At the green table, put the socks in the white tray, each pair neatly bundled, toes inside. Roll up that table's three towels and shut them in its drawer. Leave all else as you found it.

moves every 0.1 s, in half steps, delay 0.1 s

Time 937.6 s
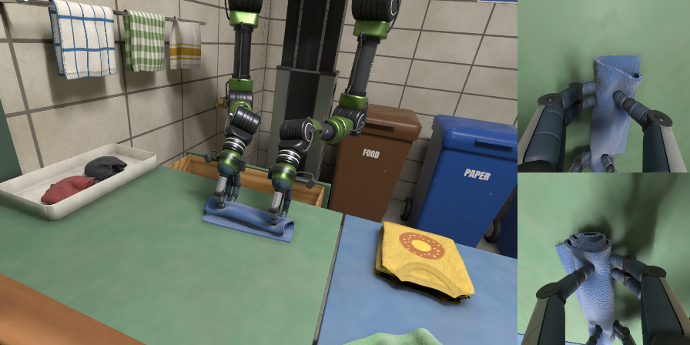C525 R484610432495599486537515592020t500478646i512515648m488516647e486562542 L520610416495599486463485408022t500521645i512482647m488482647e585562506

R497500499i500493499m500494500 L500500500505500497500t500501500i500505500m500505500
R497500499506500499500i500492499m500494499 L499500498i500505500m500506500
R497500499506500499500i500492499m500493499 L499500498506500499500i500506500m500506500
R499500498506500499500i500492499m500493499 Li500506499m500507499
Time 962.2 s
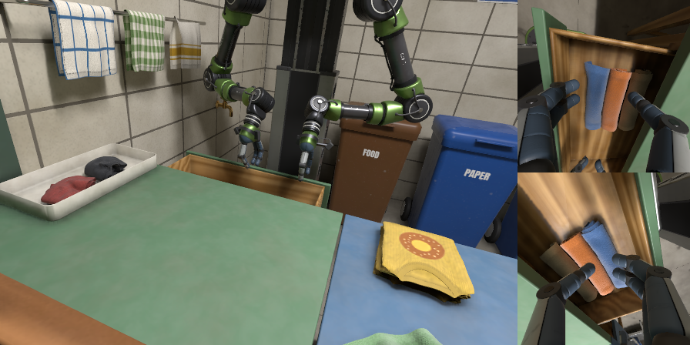C525 R501610505514599497571492570024t500479646i512520646m488520647e459549591 L550608486496599490470489405069t500544645i512458647m488458647e643545513

R495486494496546484500 L537478476497490499500
R493488495494546485500 L536478475497490499500
R495490494494546488500 L536480475497490499500
R495492494494546488500 L535480473496488502500
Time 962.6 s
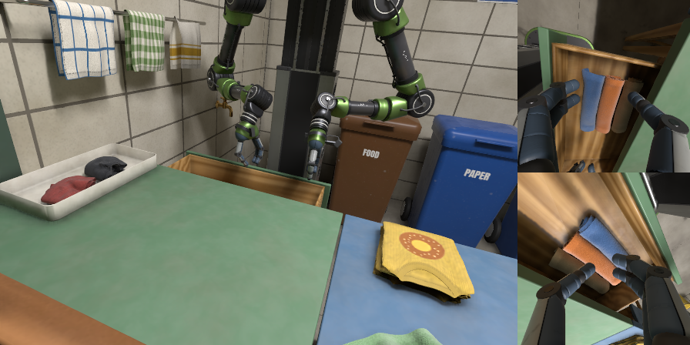C525 R501608504521597490586487549024t500479646i512520646m488520647e461549593 L555604482497599489475488404069t500544645i512458647m488458647e646542520

R495492496496546488500 L535482473496488502500
R496494497496546488500 L535482473496488502500
R497496499498546487500 L535482473497490499500
R497498499499544489500 L534482474497490499500
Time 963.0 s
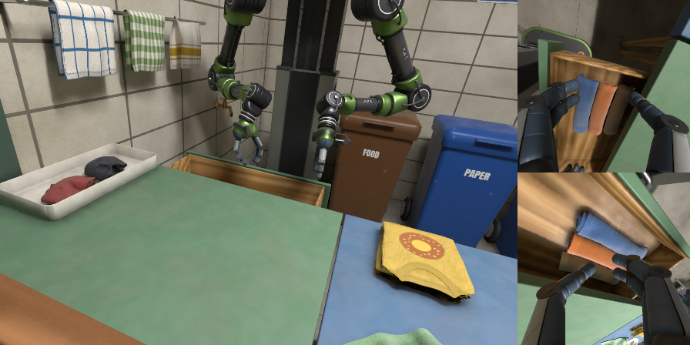C525 R500607503524595482595481526024t500479646i512520646m488520647e462549593 L561601477497599487481486403069t500544645i512458647m488458647e647539531

R498500501501544488500 L533482472497490499500
R499500503502544486500 L530482471496488502500
R500502504501544484500 L531480468496488500500
R499502507500544482500 L531480468496488500500
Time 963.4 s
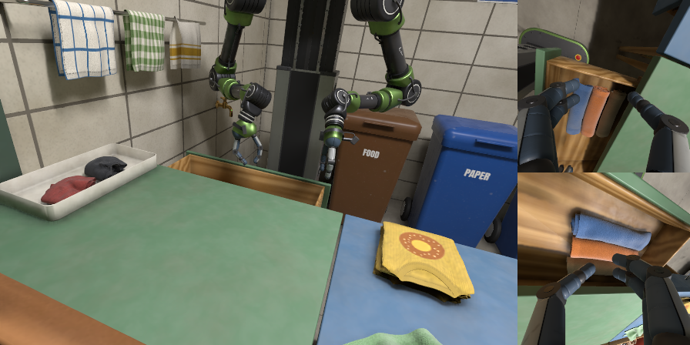C525 R500607503526594476597474502024t500479646i512520646m488520647e463549594 L566598473498599485487485402069t500544645i512458647m488458647e642537544

R500502509500544482500 L530482467496488500500
R500502509498544483500 L530484467498490501500
R501504511499544485500 L526484468498490501500
R501504511497544486500 L525484469498492501500
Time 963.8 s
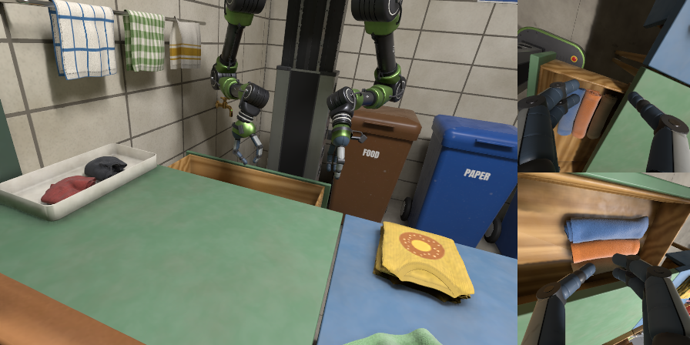C525 R500607505528591468591465479024t500479646i512520646m488520647e464548596 L571595467499599484493484402069t500544645i512458647m488458647e632538556

R504504512496544488500 L519486472497492499500
R505504513497544490500 L519488475497494499500
R506504517499542494500 L516490478497494499500
R507506523503542492500 L514490479
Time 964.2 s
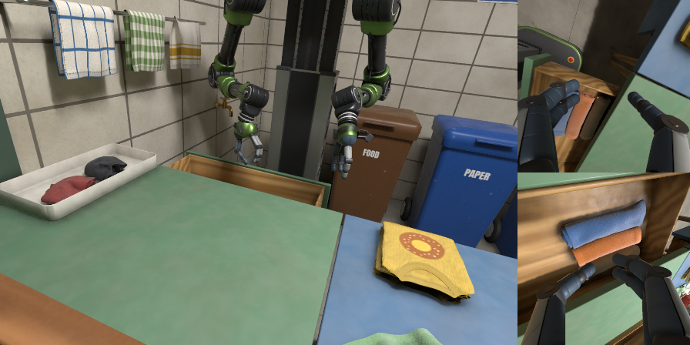C525 R501608506524589460581459458024t500479646i512520646m488520647e460546596 L574593463500598482497482402069t500544645i512458647m488458647e623539562

R511508530505540493500 L512490480500496500500
R512510537508540489500 L511492483
R515510542510538488500 L510492484500496500500
R517510545509538486500 L510494484
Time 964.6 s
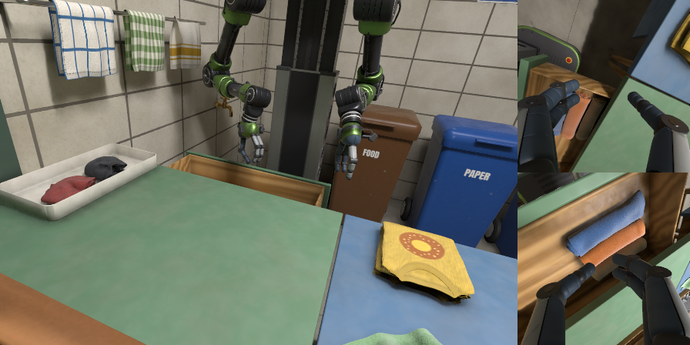C525 R502609512519589458567457440024t500479646i512520646m488520647e454545595 L576592460500598482499482402069t500544645i512458647m488458647e617540564

R518510547509536486500 L509494486
R518510549509536486500 L507494487500498500500
R518510549507538487500 L504496491
R519510551506538490500 L504496494
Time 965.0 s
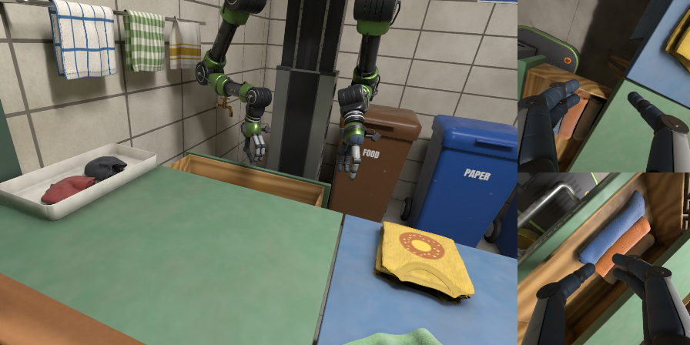C525 R505611520517589458550456426024t500479646i512520646m488520647e446543592 L577591458500598482500482402069t500544645i512458647m488458647e613541564

R518510552508540494500
R518508552509542495500
R518506553513544498500
R518504556515546499500
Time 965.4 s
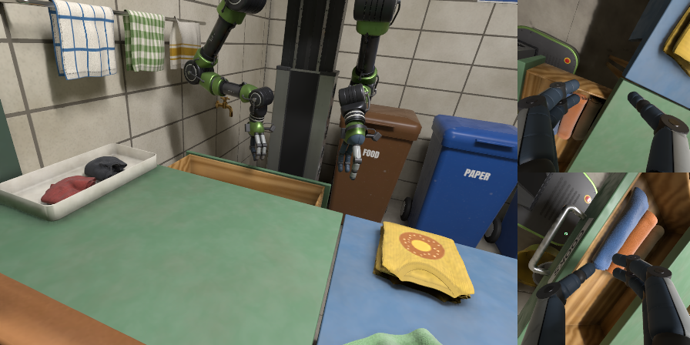C525 R508612528510591459530458415024t500479646i512520646m488520647e436542582 L578591458500598482500482402069t500544645i512458647m488458647e612542564

R519504558520546499500
R519504558522546500500
R518506556524546499500
R517506554523546497500
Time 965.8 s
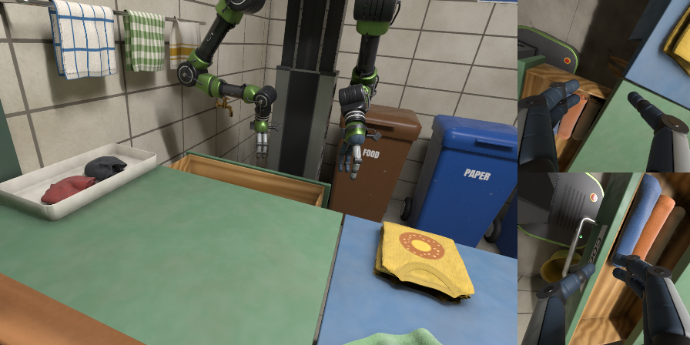C525 R511613537501595468507468406024t500479646i512520646m488520647e434543573 L578591458500598482500482402069t500544645i512458647m488458647e612542564

R516506548521544496500
R513508543516540496500
R511512535513536498500
R507520528508532498500
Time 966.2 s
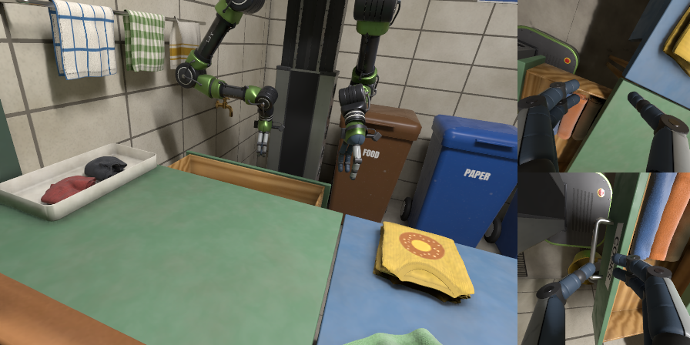C525 R513614545496597477484477404024t500479646i512520646m488520647e432544570 L578591458500598482500482402069t500544645i512458647m488458647e612542564

R506536520504528498500
R503552514500526500500
R503564510497520499500
R502566508496516500500
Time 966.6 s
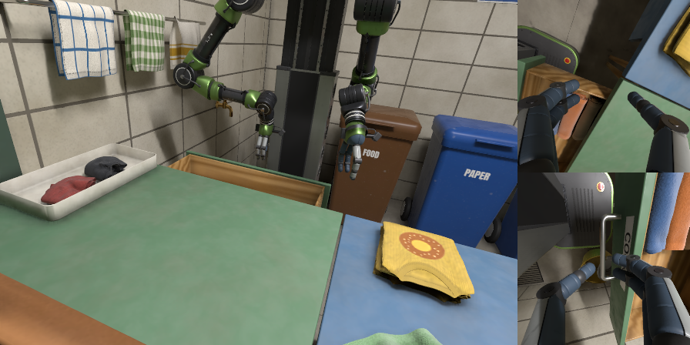C525 R513622548493598479470478407024t500479646i512520646m488520647e431544565 L578591458500598482500482402069t500544645i512458647m488458647e612542564

R500556504496512500500
R501544502
R501530502498504501500
R501518502
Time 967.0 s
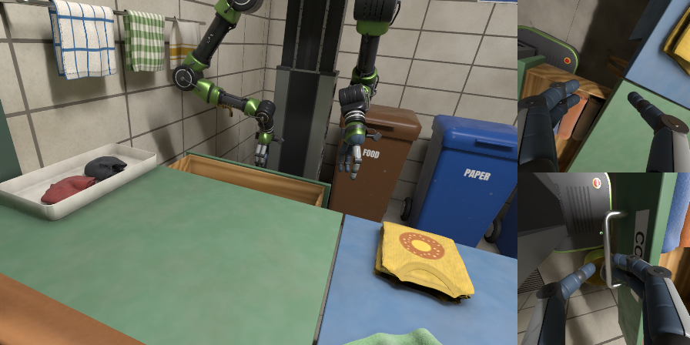C525 R514630548491597478465476410024t500479646i512520646m488520647e432545561 L578591458500598482500482402069t500544645i512458647m488458647e612542564

hold
hold
hold
R499504498
R500508496498500501500
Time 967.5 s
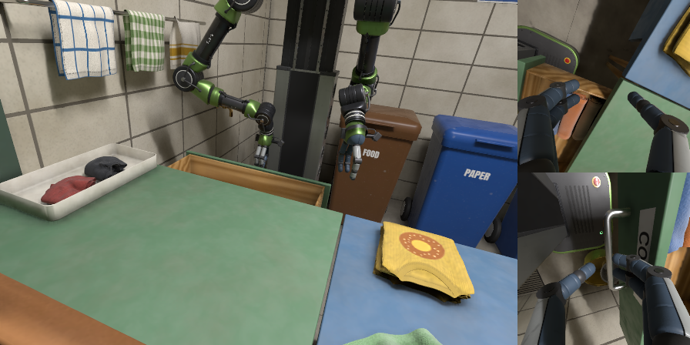C525 R513631548491597477465476410024t500479646i512520646m488520647e432545561 L578591458500598482500482402069t500544645i512458647m488458647e612542564

R499516494494500501500
R498522492490500503500
R497528490488500504500
R498532487488500504500
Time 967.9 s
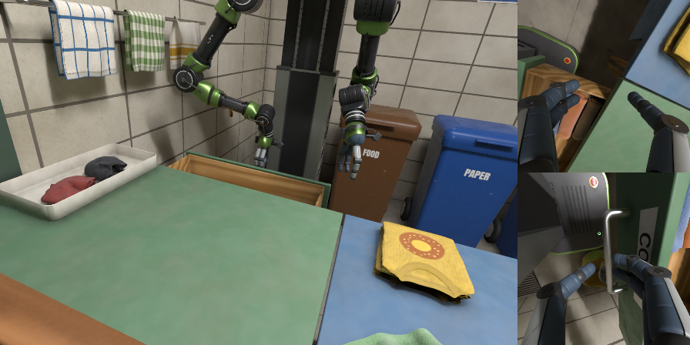C525 R513634547490596473465471411024t500479646i512520646m488520647e433546558 L578591458500598482500482402069t500544645i512458647m488458647e612542564

R498534487488500504500
R496536488489500505500
R495536487491500505500
R495534487491500505500
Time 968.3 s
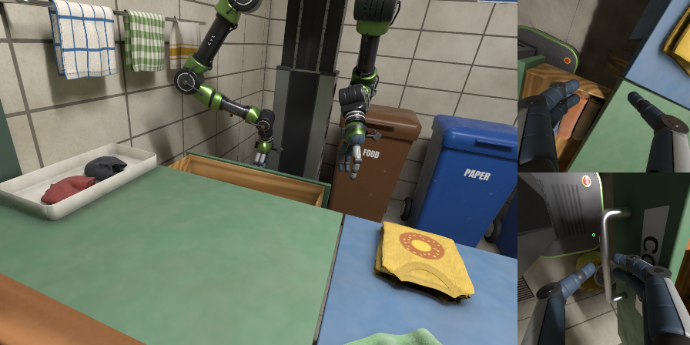C525 R512640545487594468466465413024t500479646i512520646m488520647e435547555 L578591458500598482500482402069t500544645i512458647m488458647e612542564

R495534487492500502500
R495532489
R495524491496500502500
R498516492
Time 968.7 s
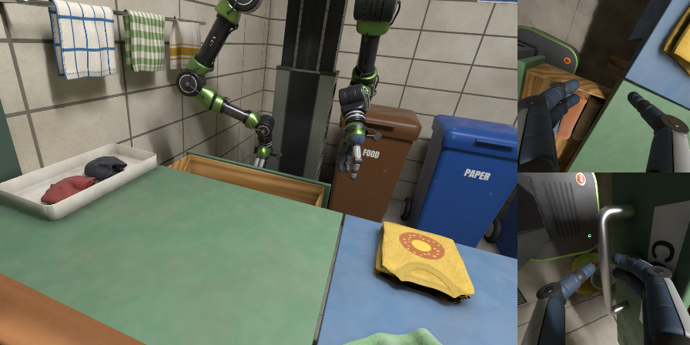C525 R512645543486592464466462414024t500479646i512520646m488520647e437549555 L578591458500598482500482402069t500544645i512458647m488458647e612542564

R500508496498500501500
hold
R500502500
hold
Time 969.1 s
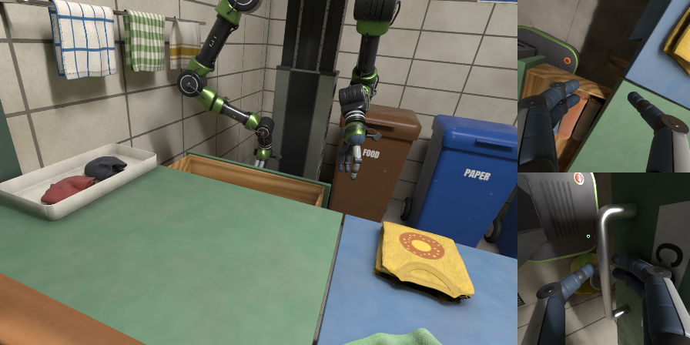C525 R511646542486592464466461414023t500479646i512520646m488520646e437549555 L578591458500598482500482402069t500544645i512458647m488458647e612542564

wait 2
Rt500505500i500496500m500495500
hold
Rt500505500i500496500m500495500
Rt500505500i500496500m500495500
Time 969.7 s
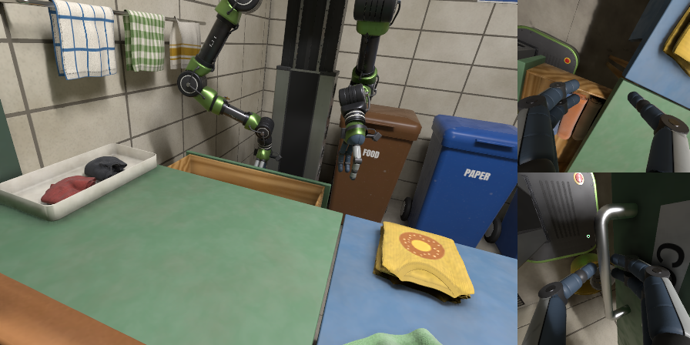C525 R511646542486592464466461414016t500483646i512517646m488516647e437549555 L578591458500598482500482402069t500544645i512458647m488458647e612542564

Rt500505500i500496500m500495500
Rt500505500i500496500m500495500
Rt500505500i500496500m500495500
Rt500505500i500496500m500495500
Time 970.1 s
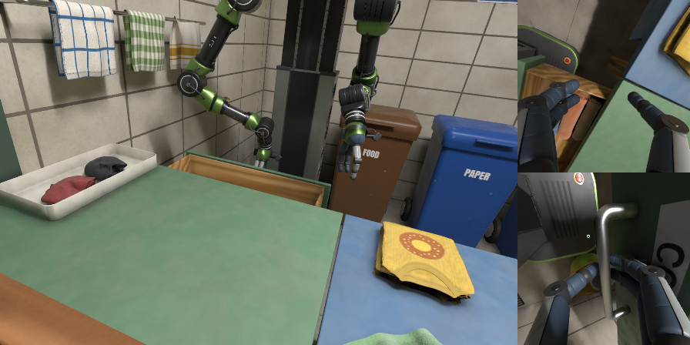C525 R511646542486592464466461414006t500489646i512513646m488511647e437549555 L578591458500598482500482402069t500544645i512458647m488458647e612542564

Rt500505500i500496500m500495500
Rt500504500i500496500m500495500
Ri500495500m500497500
Ri500495500m500499500
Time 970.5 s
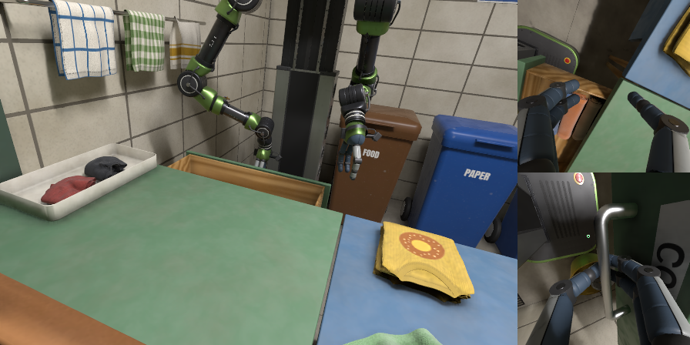C525 R511646542486592464466461414000t500494646i512508646m488506647e437549555 L578591458500598482500482402069t500544645i512458647m488458647e612542564

Rt500507496i500496498m500494497
R499500498t500515492i500491495m500488494
R499498494498500501500t500520488i500487492m500483491
R497498490
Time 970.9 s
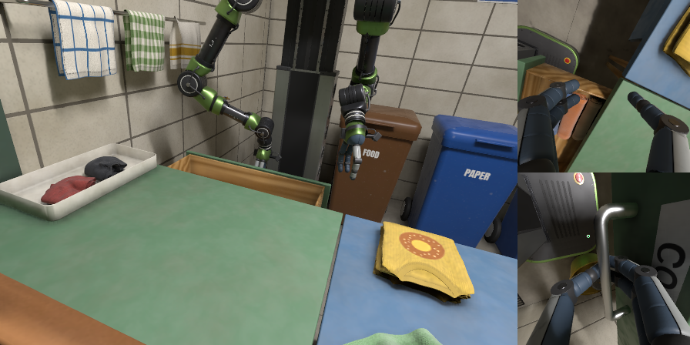C525 R511647542486592464466461414000t500496644i512504645m488503646e437549555 L578591458500598482500482402069t500544645i512458647m488458647e612542564

R494496485495500503500
R490496476493500504500
R487496466490500503500
R483496457488500504500i500490495
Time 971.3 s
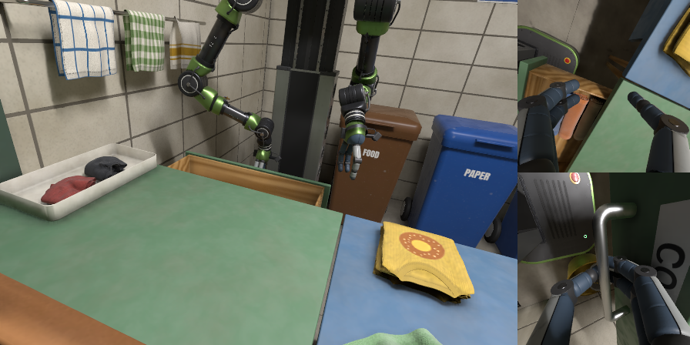C525 R510647539484591461467458416000t500496644i512503644m488502645e438549558 L578591458500598482500482402069t500544645i512458647m488458647e612542564

R481496449487500505500
R478496444485500506500
R475496439483500506500
R474496437481500507500
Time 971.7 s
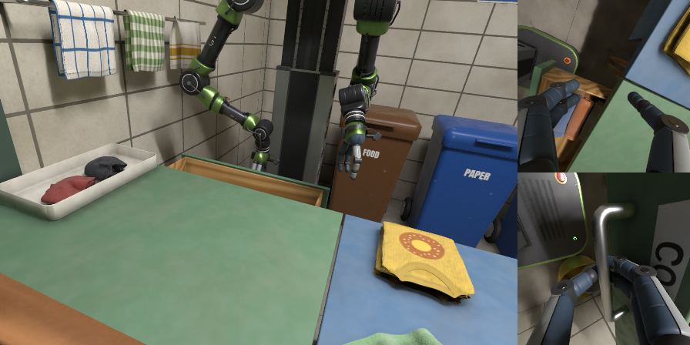C525 R507647531482587454468451419000t500496644i512503644m488502645e439549565 L578591458500598482500482402069t500544645i512458647m488458647e612542564

R473496435480500508500
R473496435480500508500
R473496435480500508500
R473494435480500508500
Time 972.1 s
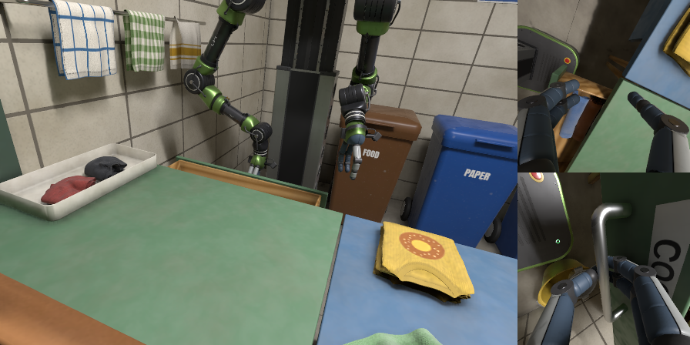C525 R503647521478581445470441425000t500497644i512502644m488501645e442549572 L578591458500598482500482402069t500544645i512458647m488458647e612542564

R475494434480500508500
R475494434481500507500
R475496434483500506500
R475496434485500506500
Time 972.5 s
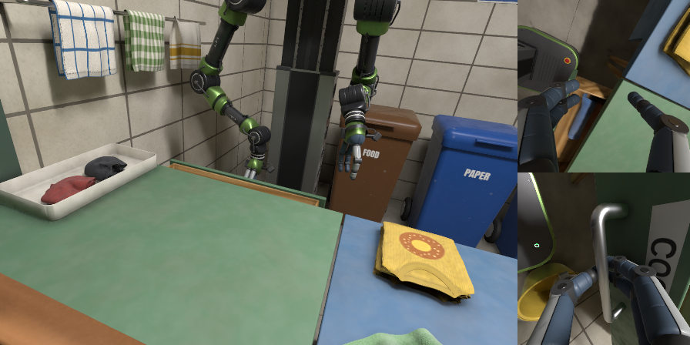C525 R498646511475574437473432432000t500496644i512502644m488501645e448550578 L578591458500598482500482402069t500544645i512458647m488458647e612542564

R475496434485500506500
R477494433485500506500
R476494431485500506500
R477494433488498506500
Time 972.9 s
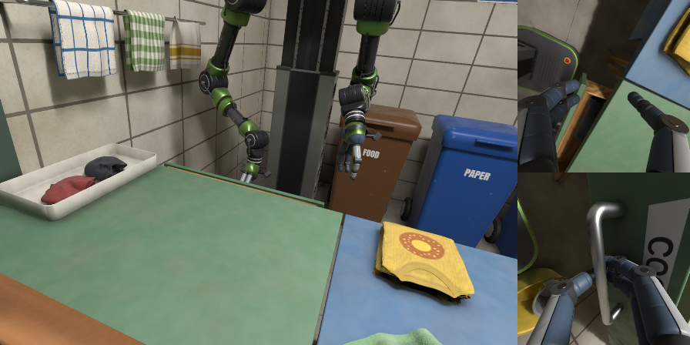C525 R494646501473568432475426437000t500497644i512502644m488501645e457551584 L578591458500598482500482402069t500544645i512458647m488458647e612542564

R478494435488500506500
R479494437488500504500
R480494443490500503500t500516491i500492496m500490494
R482494448492500502500t500509496i500497499m500495498
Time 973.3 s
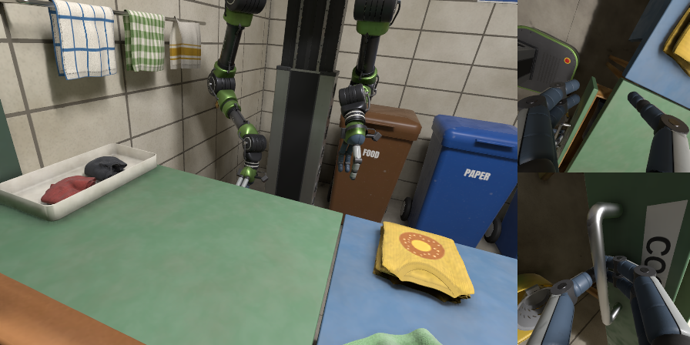C525 R491646492471563428477422442000t500497644i512502644m488501645e465553585 L578591458500598482500482402069t500544645i512458647m488458647e612542564

R487494457t500503499i500502501m500500499
R490494467496500502500t500501500i500505502m500502501
R493496474t500501499i500504501
R495496482498500501500t500502499
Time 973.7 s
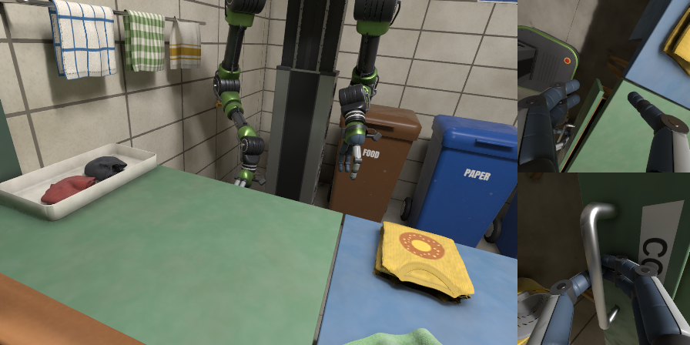C525 R489646486470561426478421444000t500494645i512504645m488503646e469554585 L578591458500598482500482402069t500544645i512458647m488458647e612541564

Rt500506498i500500499m500497499
Rt500514494i500495498m500492496
Rt500520489i500489495m500486493
Rm500487493
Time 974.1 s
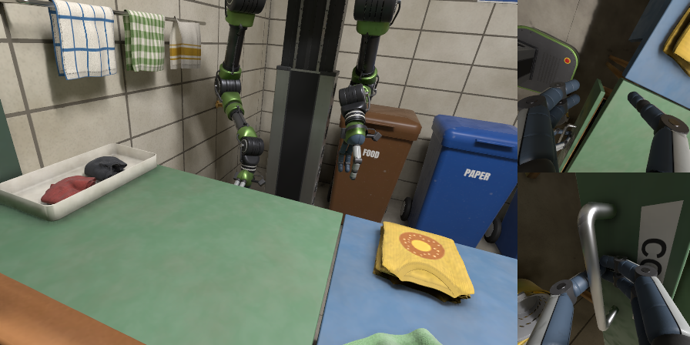C525 R488646486470560426478420444000t500496644i512502644m488501645e470555584 L578591458500598482500482402069t500544645i512458647m488458647e612542564

Rt500519489
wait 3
R501494493
R499494489500500500500
R496494484498500501500
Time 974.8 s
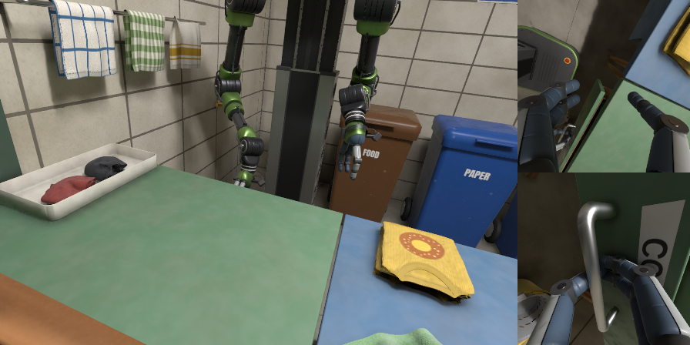C525 R488646485470560426478420444000t500496644i512501643m488500645e470555584 L578591458500598482500482402069t500544645i512458647m488458647e612542564

R494494479
R493494474498500501500
R493494472497500499500
R492494471496500500500
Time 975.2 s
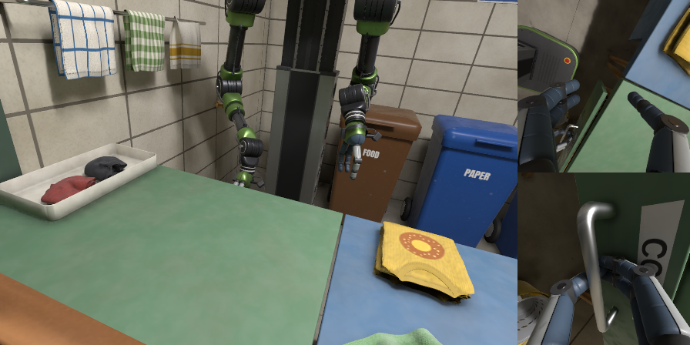C525 R487646482470559425479419445000t500496644i512501643m488500645e472555583 L578591458500598482500482402069t500544645i512458647m488458647e612542564

R492494471
R492494471496500502500
R492494471496500502500
R492494471496500502500
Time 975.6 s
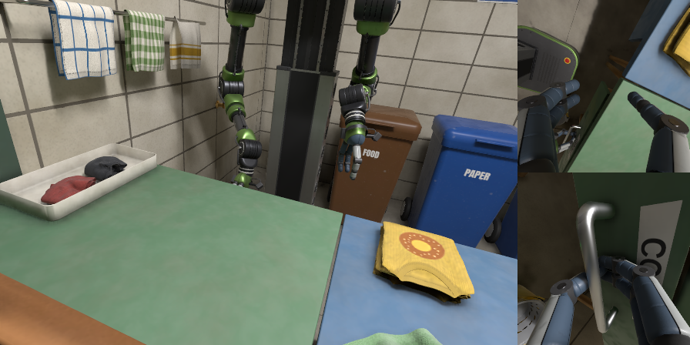C525 R486646479469557424479418447000t500496644i512501643m488500645e474556582 L578591458500598482500482402069t500544645i512458647m488458647e612542564

R493494472496500502500
R494494476496500500500
R496494479
hold
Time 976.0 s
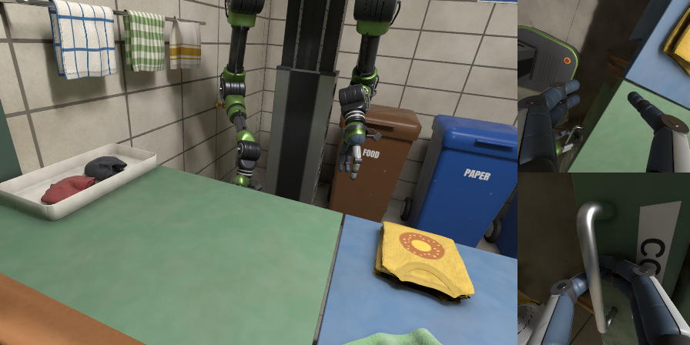C525 R484646476469555422480416449000t500496644i512501643m488500644e476557581 L578591458500598482500482402069t500544645i512458647m488458647e612542564

R499496489
hold
hold
hold
R501496493
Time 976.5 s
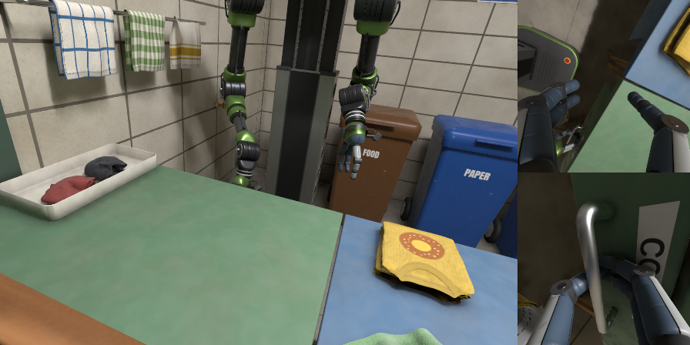C525 R484646475469554422480416449000t500496644i512501643m488500644e476557581 L578591458500598482500482402069t500544645i512458647m488458647e612541564

R500496491
R499496489
R499496489500500500500
hold
R500496491
hold
